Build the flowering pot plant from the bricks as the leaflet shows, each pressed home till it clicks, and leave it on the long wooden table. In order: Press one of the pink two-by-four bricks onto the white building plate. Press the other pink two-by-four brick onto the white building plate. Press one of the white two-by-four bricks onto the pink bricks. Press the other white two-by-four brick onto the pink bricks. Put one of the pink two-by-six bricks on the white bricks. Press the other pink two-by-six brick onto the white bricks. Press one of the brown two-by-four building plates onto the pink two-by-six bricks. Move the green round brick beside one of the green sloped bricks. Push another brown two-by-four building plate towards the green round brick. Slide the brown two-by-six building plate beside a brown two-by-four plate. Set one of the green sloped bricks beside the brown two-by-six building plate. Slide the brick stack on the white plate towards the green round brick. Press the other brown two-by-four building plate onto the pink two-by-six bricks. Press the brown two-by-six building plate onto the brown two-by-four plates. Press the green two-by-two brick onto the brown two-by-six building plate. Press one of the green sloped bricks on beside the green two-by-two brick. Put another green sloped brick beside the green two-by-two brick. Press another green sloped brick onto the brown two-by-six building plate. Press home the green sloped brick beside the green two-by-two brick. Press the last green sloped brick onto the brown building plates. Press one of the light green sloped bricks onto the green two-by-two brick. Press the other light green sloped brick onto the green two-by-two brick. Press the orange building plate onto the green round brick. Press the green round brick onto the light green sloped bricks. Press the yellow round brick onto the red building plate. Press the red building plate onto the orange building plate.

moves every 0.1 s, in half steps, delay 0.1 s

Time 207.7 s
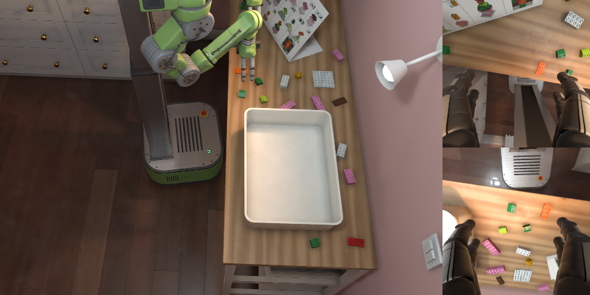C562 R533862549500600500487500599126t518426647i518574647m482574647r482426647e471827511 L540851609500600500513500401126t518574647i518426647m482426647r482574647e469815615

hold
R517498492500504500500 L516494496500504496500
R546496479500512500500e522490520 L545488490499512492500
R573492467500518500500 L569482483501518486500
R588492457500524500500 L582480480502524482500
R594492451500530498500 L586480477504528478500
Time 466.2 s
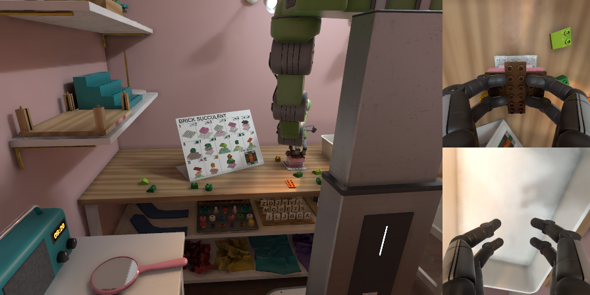C519 R696593577500600500465500594046t518469646i518531647m482531646r482469647e666553510 L591618562502600500504500400026t518521630i518479630m482479630r482522630e562569491

L500488498r500499500
L498488498t500498501i500502501m500502501r500498501
L496490498500498500500t500492501i500507501m500508501r500492501
L492496498500494502500t500490500i500511500m500511500r500488500
L490498498500492504500t500500499i500502499m500502499r500498499
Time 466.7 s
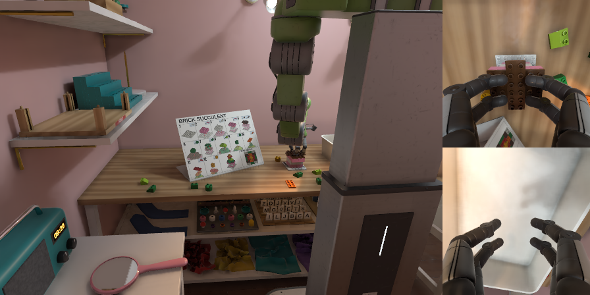C519 R696593577500600500465500594046t518469646i518531647m482531646r482469647e666553509 L591616562502600500505500400021t518518631i518481631m482480631r482521631e562569491

L490498498500494504500t500499498i500504497m500504497r500496497
L494498498t500499500i500503500m500504500r500496500
Lt500498501m500504501r500496501
Lt500497501r500496501
Lt500499500i500501500m500501500r500498499
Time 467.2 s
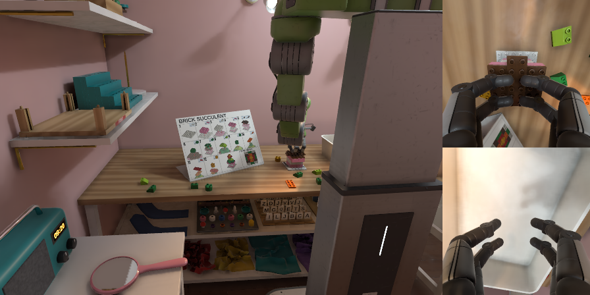C519 R696593577500600500465500594046t518469646i518531647m482531646r482469647e666553510 L589616562500600500509500400008t518513630i518489630m482489630r482512630e562569491

L498500498t500499500i500501500m500501500r500499500
L498508498i500502499m500502499r500498499
L500516498500498500500t500498499i500505498m500505498r500495498
L500518498t500499500i500501500m500501500r500499500
L498518496t500498499i500503499m500503499r500497499
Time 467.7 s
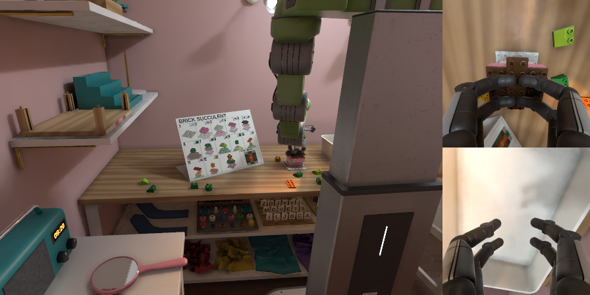C519 R696593577500600500465500594046t518469646i518531647m482531646r482469647e666553510 L590618562500600500510500400002t518510629i518492629m482492629r482508629e562569491

L498524496t500498500i500502499m500502499r500497499
L496530496
L496532494r500498500
L496534494i500500501m500501501r500499501
hold
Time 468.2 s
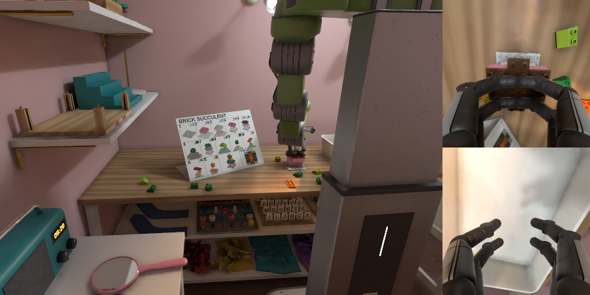C519 R696593577500600500465500594046t518469646i518531647m482531646r482469647e666553510 L590619562500600501510501401000t518508627i518494627m482494627r482507626e562569491

Li500500502
L496522494
L496512494
L496502494
L498494492
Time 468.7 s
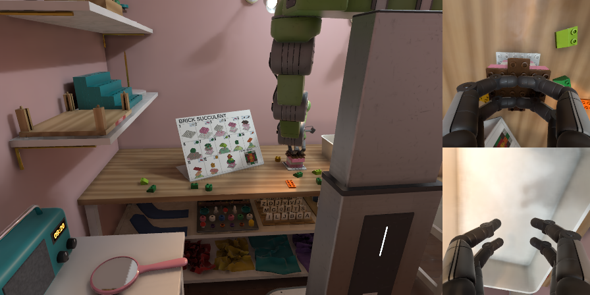C519 R696593577500600500465500594046t518469646i518531647m482531646r482469647e666553510 L590619562500600500510500401000t518508627i518495627m482494627r482507627e562569491

L498486492r500499501
L498480494t500500501i500499501m500500501r500500501
L498482498t500502502i500496502m500497502r500503502
L498492498
hold
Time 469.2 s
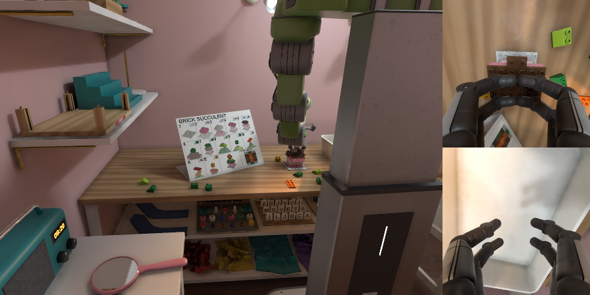C519 R696593577500600500465500594046t518469646i518531647m482531646r482469647e666553509 L590616562500600500510500401002t518509630i518492630m482492630r482508630e562569491

hold
L486504498
L476506496500502500500
L480508496
L492506496
